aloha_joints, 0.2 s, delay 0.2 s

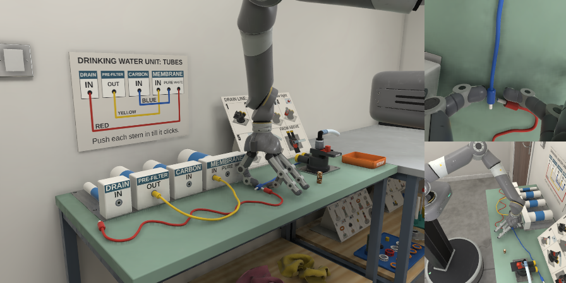R joints -45 73 -44 96 -97 -57 -54, 580 118 6, -8 1 -100, -81 -59 6, 26, tips 0 -26 158, 30 125 157, 0 23 160, -30 123 159. Torso joints 877. Camera -271 606 356, 92 -34 -21, -35 -94 -1
[-0.790, 1.267, -0.774, 1.667, -1.691, -0.996, -0.938, 0.17, 0.000, -0.026, 0.158, 0.030, 0.125, 0.157, 0.000, 0.023, 0.160, -0.030, 0.123, 0.159, 0.877]

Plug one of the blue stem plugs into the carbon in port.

[-0.796, 1.269, -0.770, 1.666, -1.690, -0.993, -0.932, 0.17, 0.000, -0.026, 0.157, 0.030, 0.125, 0.156, 0.000, 0.023, 0.159, -0.030, 0.126, 0.156, 0.877]
